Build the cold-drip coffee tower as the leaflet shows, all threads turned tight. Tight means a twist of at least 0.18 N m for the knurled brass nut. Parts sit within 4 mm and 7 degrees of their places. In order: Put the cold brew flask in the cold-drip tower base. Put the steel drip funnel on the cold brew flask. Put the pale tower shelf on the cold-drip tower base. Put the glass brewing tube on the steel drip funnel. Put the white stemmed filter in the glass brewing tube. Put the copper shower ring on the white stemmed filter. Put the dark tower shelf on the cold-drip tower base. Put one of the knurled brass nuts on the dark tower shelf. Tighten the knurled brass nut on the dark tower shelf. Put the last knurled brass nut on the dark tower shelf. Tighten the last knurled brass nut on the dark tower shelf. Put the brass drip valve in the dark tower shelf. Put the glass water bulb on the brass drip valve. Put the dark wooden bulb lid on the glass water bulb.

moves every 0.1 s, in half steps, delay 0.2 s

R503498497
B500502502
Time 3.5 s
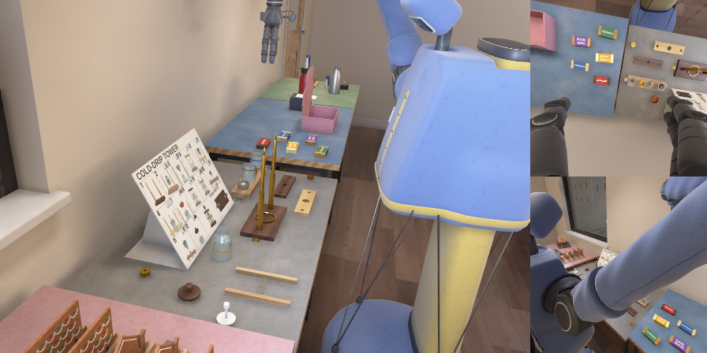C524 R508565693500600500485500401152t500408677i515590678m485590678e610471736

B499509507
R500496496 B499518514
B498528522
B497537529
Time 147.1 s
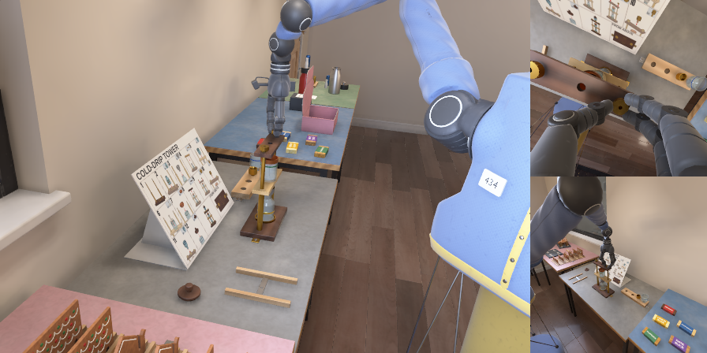C524 R512607589500600500498500600015t500480676i515518677m485518678e610491632

R499498497502600501500
R500498500502600501500
R500498500500600500500
R500498500500598500500
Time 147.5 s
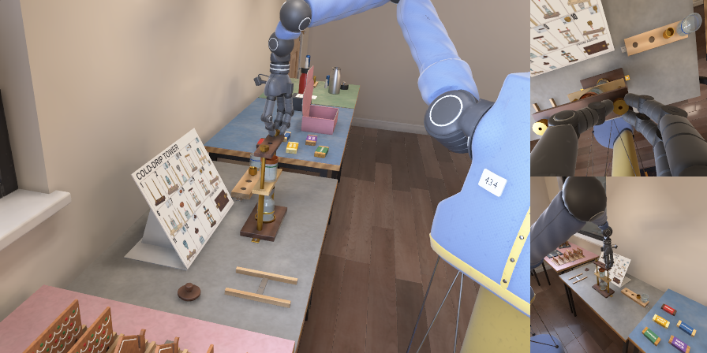C524 R512607589500600500565500576014t500481676i515518678m485517678e609495635

R500498500500596500500
R500498500500594500500e496500499
R500498500500592500500e501480485
R502498501502596501500
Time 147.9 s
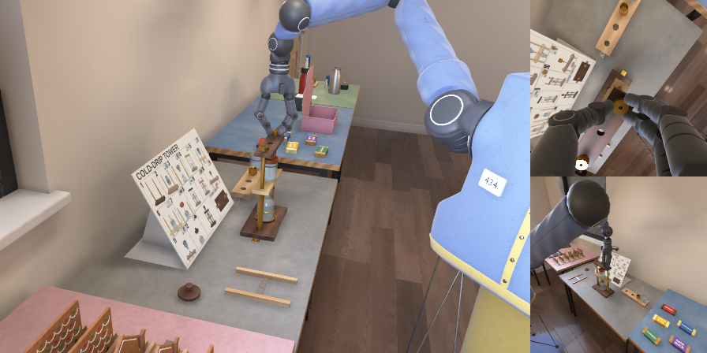C524 R511607590500600499600500508014t500481676i515518678m485518678e608498637

R501498503502598501500
R501498503500600500500
R501498503500600500500
R502498501500596500500
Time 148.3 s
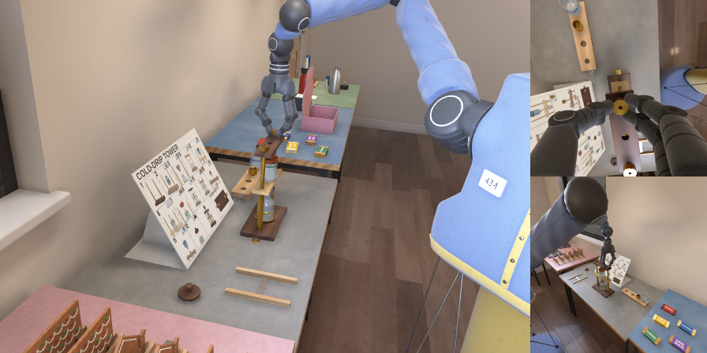C524 R511607590500600500586500448014t500481676i515518678m485518678e609497636

R504498501500594500500e502482488
R504498501502592501500e505470482
R504498500502594501500
R504498501500596500500
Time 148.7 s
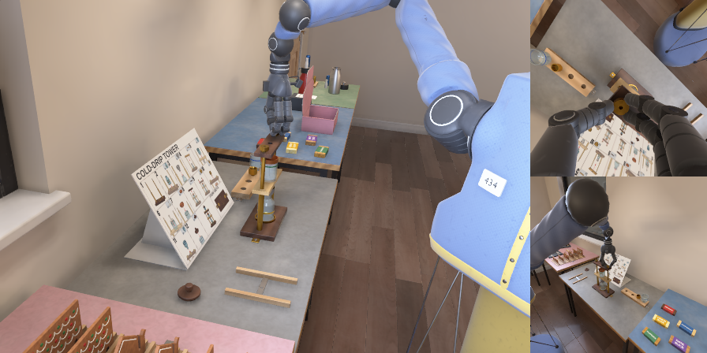C524 R512607591500600500524500403014t500481676i515519678m485518678e609496636

R504498501500596500500
R504498500500594500500
R504498500502594501500e499498497
R503498499502592501500e503472482
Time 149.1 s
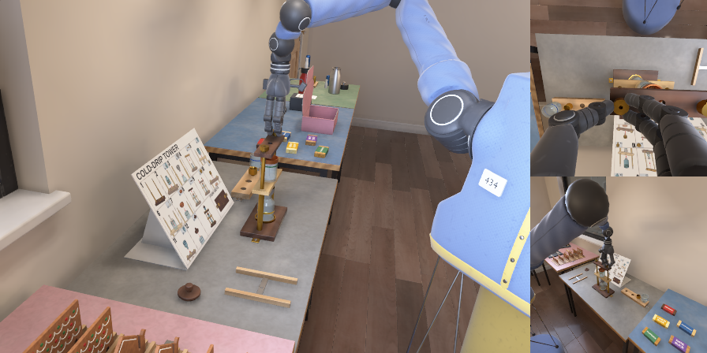C524 R512607591500600500464500407014t500482676i515519678m485518678e609499637

R503498497500592500500
R503498499500592500500
R503498499500594500500e495516509
R503498497500598500500t500510496i500492497m500490496
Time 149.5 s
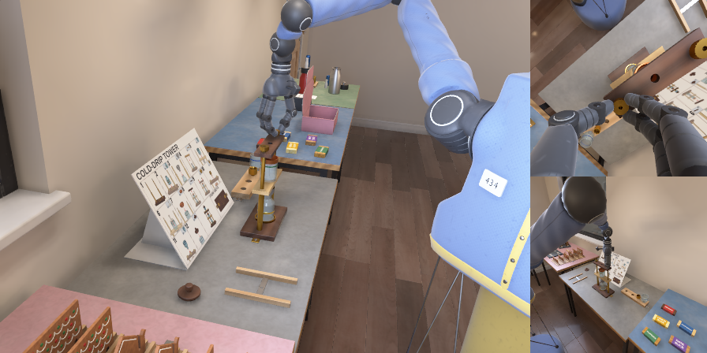C524 R513607590500600500409500457014t500481676i515519678m485518678e610498637

R503498497500596500500t500504499i500497499m500496499e501482487
R503498499500588500500t500499500i500501500m500501500e501472481
R503498497503566499500t500499500i500502500m500503500
R503500499500542500500t500497500i500503500m500503500
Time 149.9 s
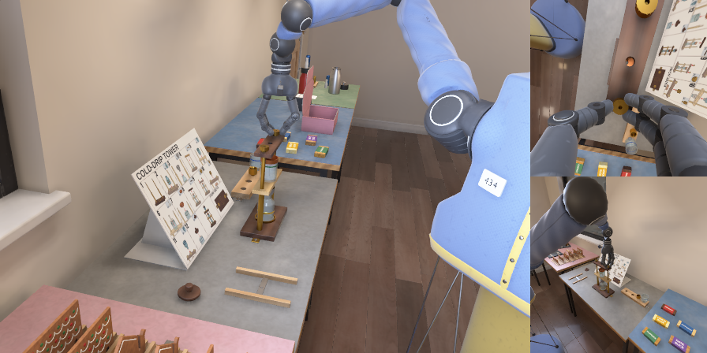C524 R513607590500600500403500524016t500480677i515519678m485518678e610495635

R502500501500520500500t500496500i500504500m500504500
Ri500504500
R503496497
Rt500498500i500501500m500502500
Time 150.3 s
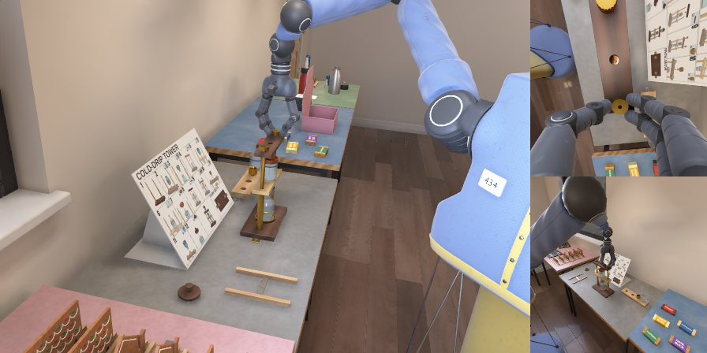C524 R513608590501600500409501543024t500476677i515523678m485522678e609496635

hold
R503496499
R503496499500496500500
R501494496500488500500
R502494494499470502500
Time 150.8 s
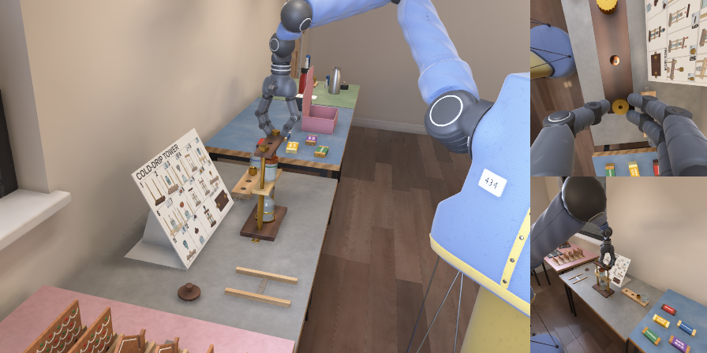C524 R513607590501600500409500542027t500474677i515524678m485524678e610495635

R501494496499444502500i500501500
R503496499500422500500
R502498501500410500500e499482487
R501498503500404500500
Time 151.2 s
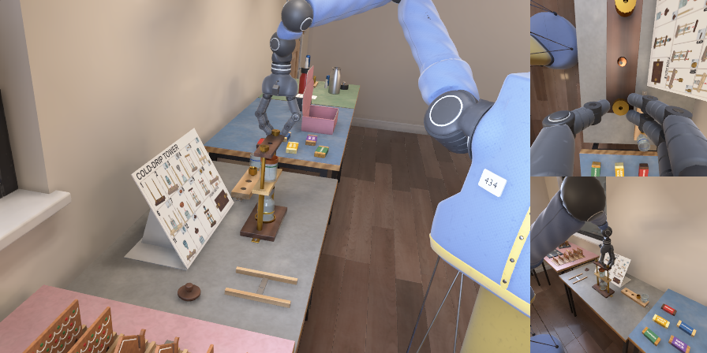C524 R513607589500600500401500513027t500474677i515524678m485524678e610494634

R501496503500400500500
R502496501500400500500
R500498500500400500500
R500498500500402500500e499482487
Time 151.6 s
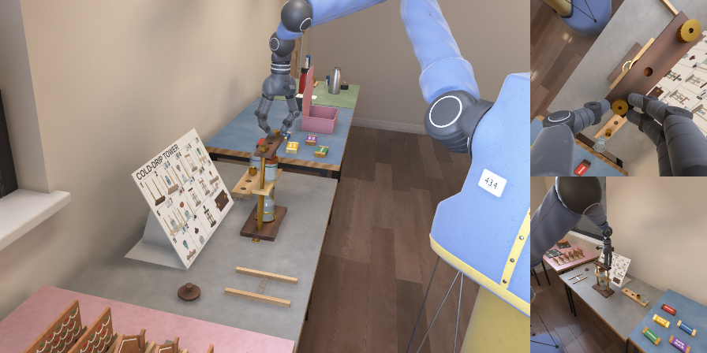C524 R513607590500600500416500446028t500474677i515525678m485524678e610489631

R500496500498402499500
R501496498498400499500
R499496497499400502500
R499496497499402502500e498482484
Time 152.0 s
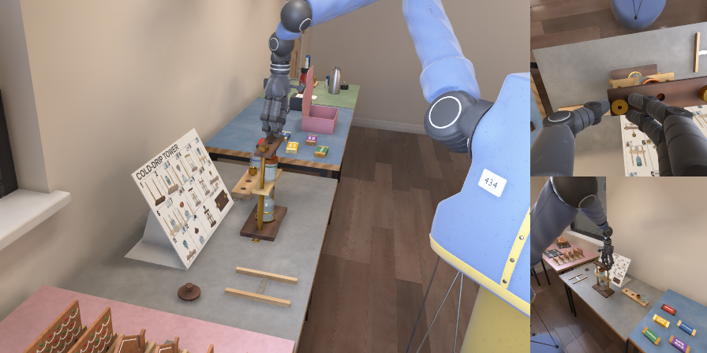C524 R512607590500600500464500407028t500474677i515525678m485524678e610486628

R501496498500400500500
R501498498500400500500
R499498497499402502500
R499496497499402502500
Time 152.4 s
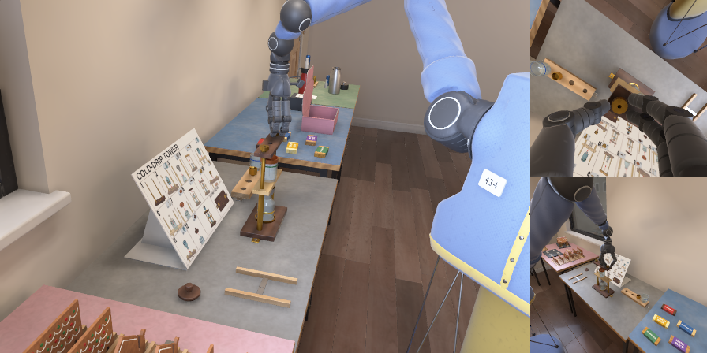C524 R512607590500600500544500410028t500474677i515525678m485524678e610480623

R501496496500400500500e495480479
R504498495500400500500
R504498495500400500500
R503496497497402501500
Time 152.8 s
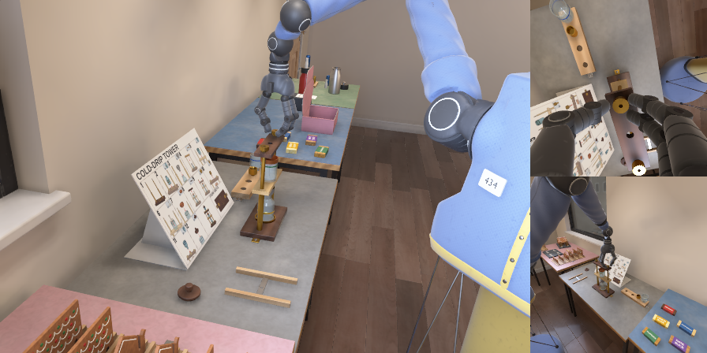C524 R511607590500600500589500454028t500474677i515525678m485524678e610477620

R503496497498402499500e496480481
R503496497500402500500
R504496495499402502500
R504496495499402502500
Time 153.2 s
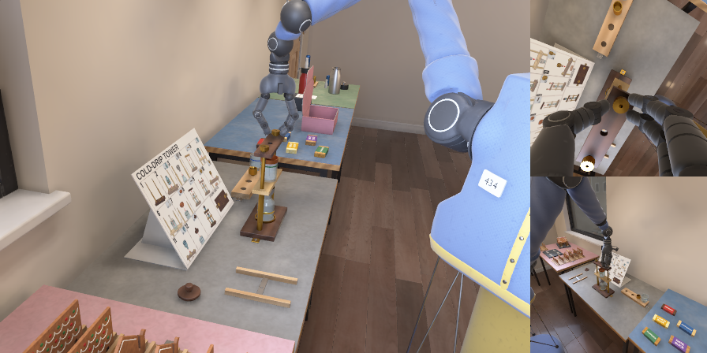C524 R511607589500600500597500525028t500474677i515525678m485524678e610473616

R505498498499400502500
R504498500500400500500e494480476
R504496500500400500500
R505494498500402500500t500504500i500498500m500497500
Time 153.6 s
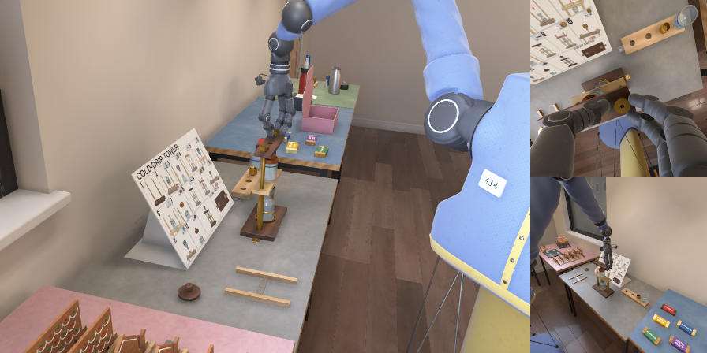C524 R512607589500600500549500587028t500474677i515525678m485524678e609467610

R507496498498406499500t500505500i500496500m500495500e502522529
R506496500498412499500t500505500e507566578
R503498503497436501500t500502500i500501500m500499500e504576583
R502498501500462500500t500502499i500498499m500499499e496560561
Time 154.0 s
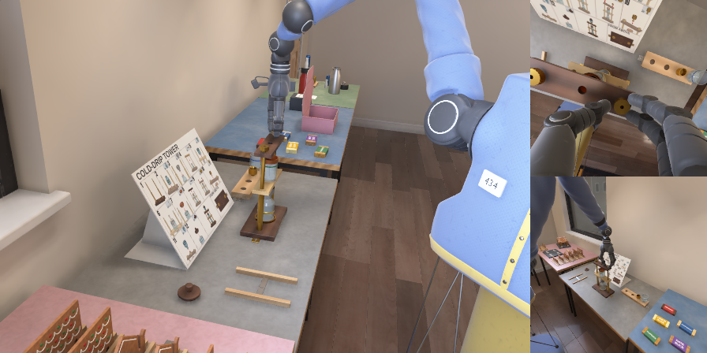C524 R513607588500600500481500598023t500478677i515524678m485522678e611471614

R501496496502492501500t500507497i500495498m500496498
R500496494503516499500t500509496i500494498m500494498
R501496496501544498500t500504499i500498500m500497499
R499498497500570500500t500504499i500497500m500494499
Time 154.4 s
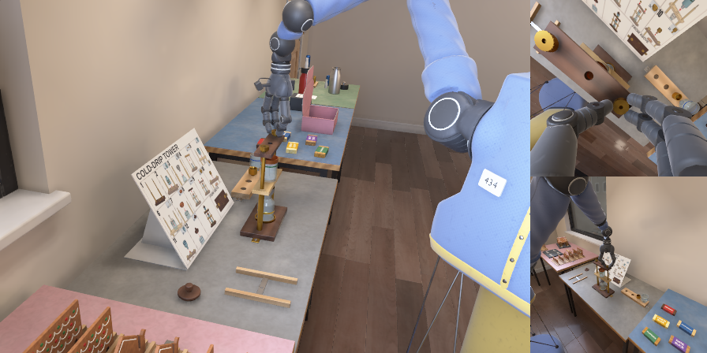C524 R513607589500600499459500591019t500480676i515522677m485521678e611478622

R499498497500588500500t500504499i500495499m500493498
R501498498500598500500t500506498m500491498
R499498497500598500500t500508497i500494498m500491497
R501498498502598501500t500509497i500493498m500491497
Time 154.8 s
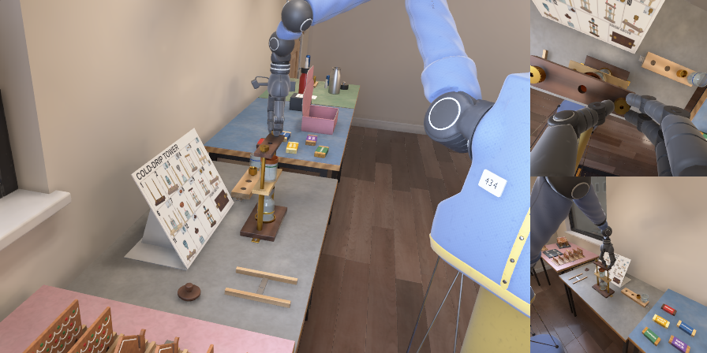C524 R512607589500600500513500599017t500481676i515521677m485520678e610482625

R501498498502598501500t500510496i500492497m500490496
R500498500500600500500
R500498500500600500500
R503496499500600500500i500492497
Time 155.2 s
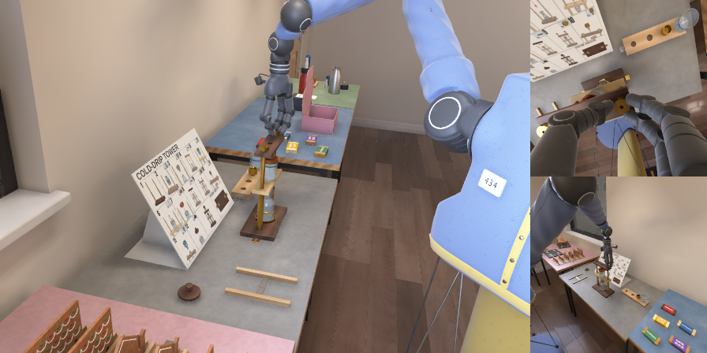C524 R511607589500600500568500573015t500482676i515521677m485519678e610486628

R503496499501600498500m500491497
R503498499501600498500
R503498499500598500500
R504496500502598501500
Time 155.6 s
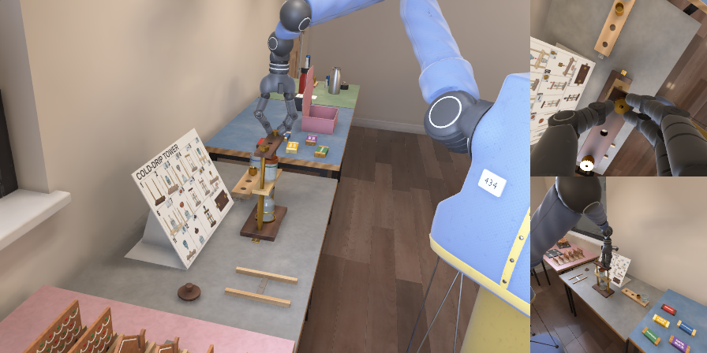C524 R511607590500600500600500499015t500482676i515520677m485519677e609491632

R505496498500598500500
R505498498500598500500
R505498498500600500500
R505496498501600498500
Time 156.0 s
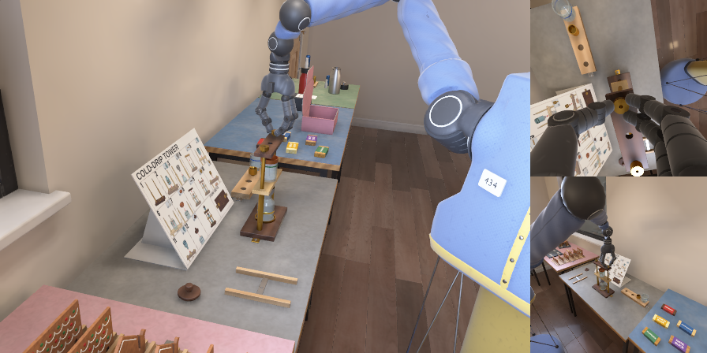C524 R511607590499600500575500434015t500481676i515520677m485518677e609496635

R505498498501598498500
R504498495500596500500
R504498495500594500500e500498500
R506498496500594500500e504474484
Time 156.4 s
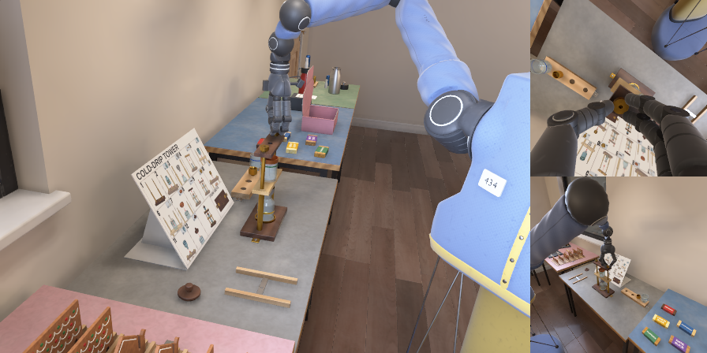C524 R512607591500600501512501401015t500481676i515519676m485517677e609499637

R506496496500596500500
R504496495500598500500
R504498495498598499500
R504498495500598500500e498518512
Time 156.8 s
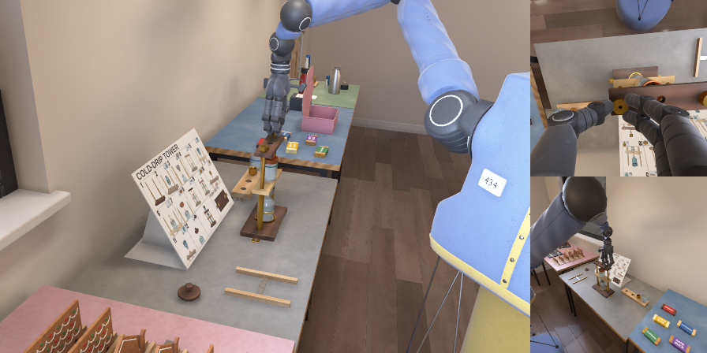C524 R512607591500600501454501411015t500480676i515519676m485517677e609496635

R505498493500598500500e499508504
R503498493500594500500e503478486
R503498493500590500500t500508497i500496499m500495498e505468481
R503496493500588500500t500502500i500499500m500499500e506462474
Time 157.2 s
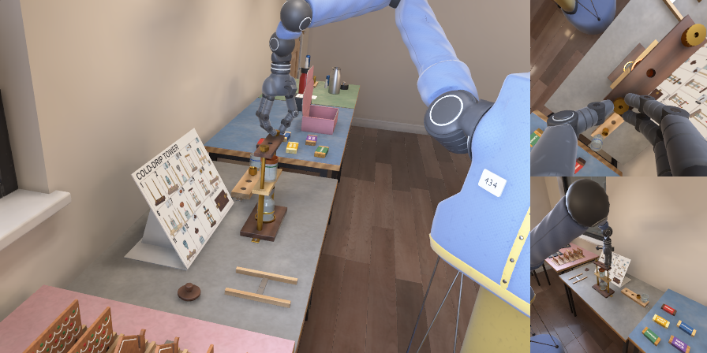C524 R513607590501600500407501464015t500481676i515519676m485518677e609498637

R502498494499580502500t500499500i500501500m500501500e503480486
R502498494499558502500t500497500i500502500m500501500
R501498496499534502500t500497500i500503500m500502500
R503498499500514500500t500497500
